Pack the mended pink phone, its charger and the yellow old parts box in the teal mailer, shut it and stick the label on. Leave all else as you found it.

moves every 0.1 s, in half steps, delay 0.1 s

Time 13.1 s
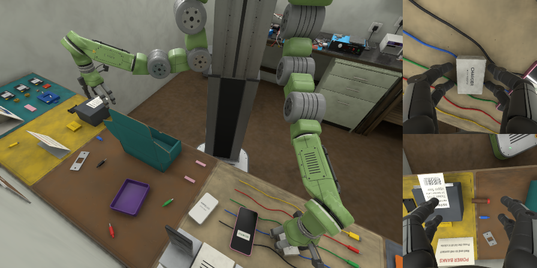C547 R385642435500600500584500446109t518437647i518563647m482563647r482437647e457604448 L572672291500600500400500495060t518538646i518462647m482462647r482538646e580596367

hold
L503498501
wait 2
Lt500497500i500503500m500503500r500497500
Lt500492500i500508500m500508500r500492500
Lt500499500i500502500m500502500r500498500
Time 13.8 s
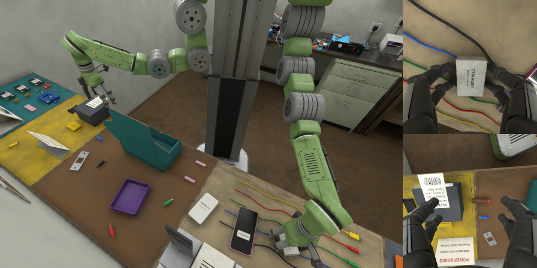C547 R385642435500600500584500446109t518437647i518563647m482563647r482437647e457604448 L572673291500600500400500495060t518538646i518462647m482462647r482538646e580596367

Lt500495499i500508499m500508499r500492499
Lt500496500i500504500m500504500r500496500
Li500505500m500505500r500495500
Lt500500501i500501500m500501500r500499500
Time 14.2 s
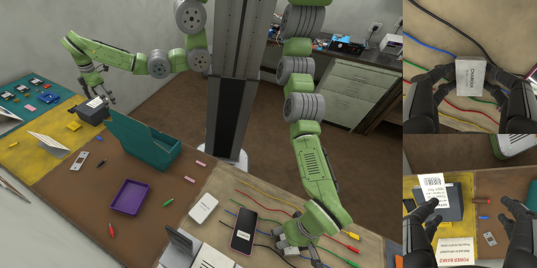C547 R385642435500600500584500446109t518437647i518563647m482563647r482437647e457604448 L572673291500600500400500495046t518532646i518470646m482469646r482531646e580596367

Lt500497499i500507498m500507498r500494499
Lt500493498i500512497m500512497r500489497
Lt500491498i500514497m500514497r500486497
L501496502i500512497
L501482502m500512497
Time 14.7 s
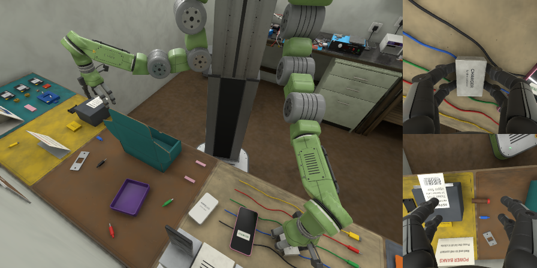C547 R385642435500600500584500446109t518437647i518563647m482563647r482437647e457604448 L572673291500600500400500495043t518531646i518472646m482471646r482530646e580596367

L502464504
L502440504t500492498
L497422506
L475418520500494500500
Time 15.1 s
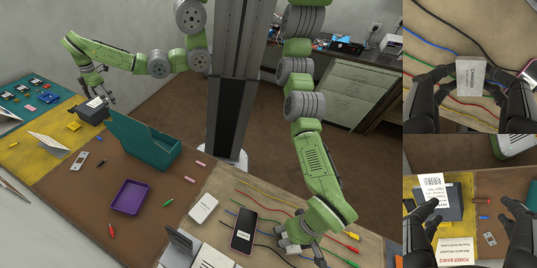C547 R385642435500600500584500446109t518437647i518563647m482563647r482437647e457604448 L572666291500600500400500495043t518530646i518472646m482471646r482530646e581595368

L451432540502488499500
L427458555502484499500
L414480564502480499500
L410494569503480501500
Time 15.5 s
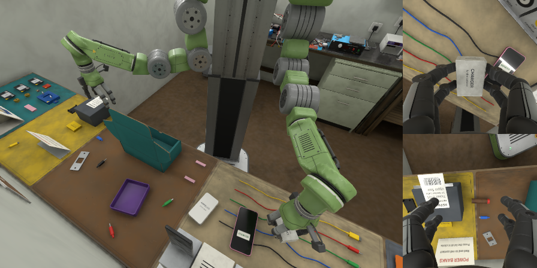C547 R385642435500600500584500446109t518437647i518563647m482563647r482437647e457604448 L562652298500600499401500487043t518530646i518472646m482471646r482530646e576593374

L412496568501480502500
L415496570501478502500
L417494574501478502500
L421492577503480501500
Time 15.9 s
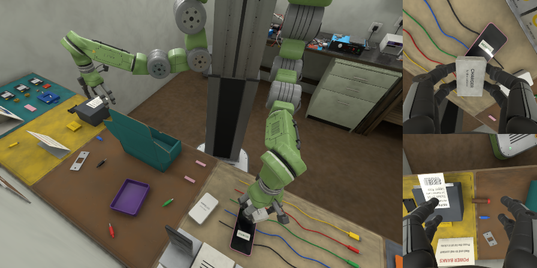C547 R385642435500600500584500446109t518437647i518563647m482563647r482437647e457604448 L543651312500600499404500472043t518530646i518472646m482471646r482530646e569599384

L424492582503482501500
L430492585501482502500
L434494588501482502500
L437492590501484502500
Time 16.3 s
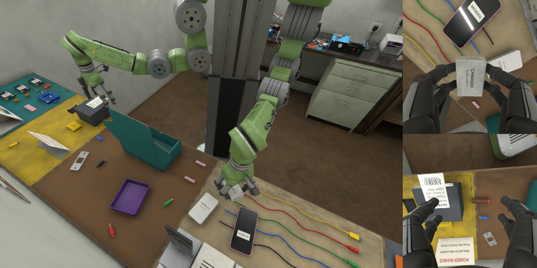C547 R385642435500600500584500446109t518437647i518563647m482563647r482437647e457604448 L528650326499600500408499460043t518530646i518472646m482471646r482530646e564602395

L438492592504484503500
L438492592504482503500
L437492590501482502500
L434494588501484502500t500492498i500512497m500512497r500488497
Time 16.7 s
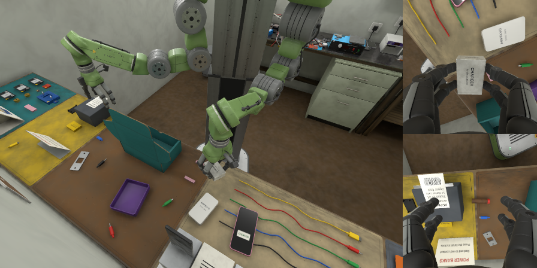C547 R385642435500600500584500446109t518437647i518563647m482563647r482437647e457604448 L512648348498600500415498447037t518528646i518474645m482474645r482527646e562605405

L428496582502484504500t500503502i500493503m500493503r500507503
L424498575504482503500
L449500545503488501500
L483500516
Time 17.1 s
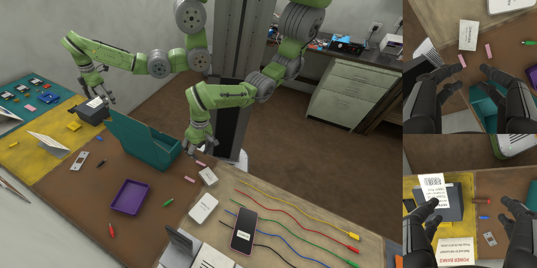C547 R385642435500600500584500446109t518437647i518563647m482563647r482437647e457604448 L497648365497600500422498437032t518525646i518477646m482477646r482524646e556607411

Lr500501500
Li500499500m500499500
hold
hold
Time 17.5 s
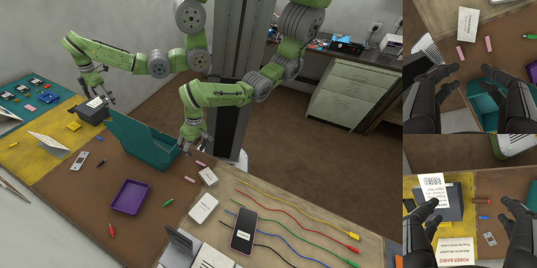C547 R385642435500600500584500446109t518437647i518563647m482563647r482437647e457604448 L494648367497600501424498436037t518527647i518474647m482474647r482527647e555607411

L516504487500502500500t500501500i500499500m500499500r500501500
L530510471499506498500t500507500i500494500m500494500r500506500
L548518454499510498500t500511500i500489500m500489500r500511500
L557524445498512496500
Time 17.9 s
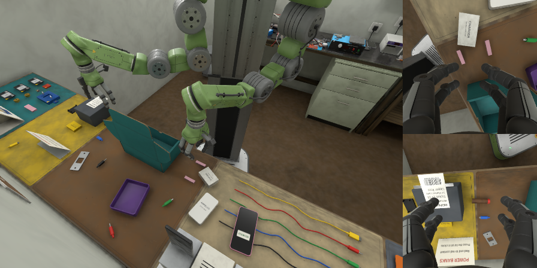C547 R385642435500600500584500446109t518437647i518563647m482563647r482437647e457604448 L497649364498600500422498437041t518529647i518472647m482472647r482528647e556607410

L556532447498512496500
L544540456499510498500
L529548473499506498500
L516554487
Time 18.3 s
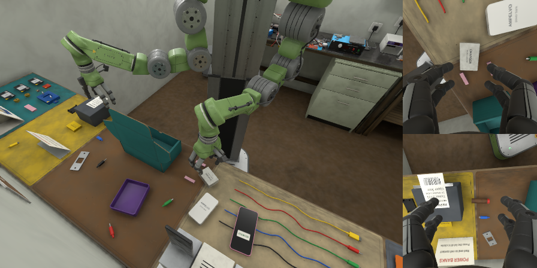C547 R385642435500600500584500446109t518437647i518563647m482563647r482437647e457604448 L508656353499600501417500444059t518537647i518463647m482463647r482537647e560610407

L507556496
L503552501
L501538502
L503524501
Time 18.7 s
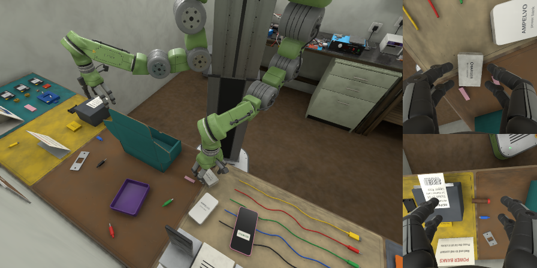C547 R385642435500600500584500446109t518437647i518563647m482563647r482437647e457604448 L510666351500600500417501445059t518538647i518462647m482462647r482537647e561615407

L503518501
L504516503
hold
hold
